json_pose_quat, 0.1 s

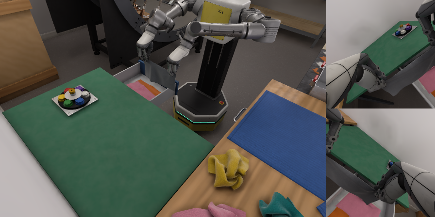R 723 -75 979, 3 0 -100, 100 4 3, 0, tips 16 36 134, 25 49 134, 6 49 134, -11 47 60. L 720 124 983, 2 0 -100, -100 3 -2, 0, tips 17 -39 135, 26 -53 135, 7 -53 135, -11 -46 60. Base. Camera 1421 641 1593, -55 -44 -71, -67 74 6
{"right": {"position": [0.723, -0.075, 0.979], "rotation": [0.009, 0.694, 0.720, 0.010], "gripper": 0.000, "thumb": [0.016, 0.036, 0.134], "index": [0.025, 0.049, 0.134], "middle": [0.006, 0.049, 0.134], "ring": [-0.011, 0.047, 0.060]}, "left": {"position": [0.720, 0.124, 0.983], "rotation": [0.008, -0.695, 0.719, -0.007], "gripper": 0.000, "thumb": [0.017, -0.039, 0.135], "index": [0.026, -0.053, 0.135], "middle": [0.007, -0.053, 0.135], "ring": [-0.011, -0.046, 0.060]}, "base": [0.000, 0.000, 0.000]}

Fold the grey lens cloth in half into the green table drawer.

{"right": {"position": [0.708, -0.111, 0.977], "rotation": [0.007, 0.694, 0.720, 0.006], "thumb": [0.017, 0.048, 0.130], "index": [0.024, 0.045, 0.132], "middle": [0.006, 0.044, 0.132]}, "left": {"position": [0.704, 0.091, 0.983], "rotation": [0.006, -0.694, 0.720, -0.006], "thumb": [0.018, -0.057, 0.129], "index": [0.023, -0.045, 0.132], "middle": [0.006, -0.047, 0.132], "ring": [-0.011, -0.045, 0.061]}}
